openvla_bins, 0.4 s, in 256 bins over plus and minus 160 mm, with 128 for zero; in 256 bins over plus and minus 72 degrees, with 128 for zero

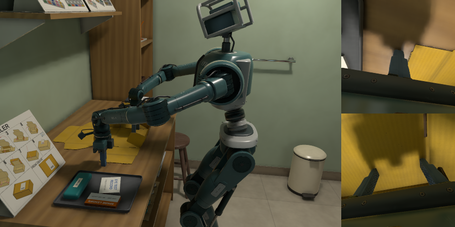R -189 96 1601, -5 94 34, 9 -33 94, 90. L -288 215 1271, -2 95 31, 9 -31 95, 0. Base. Camera 649, 2 -94 -34

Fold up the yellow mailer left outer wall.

128 128 128 128 128 128 209 129 114 137 128 128 128 0 128 128 128
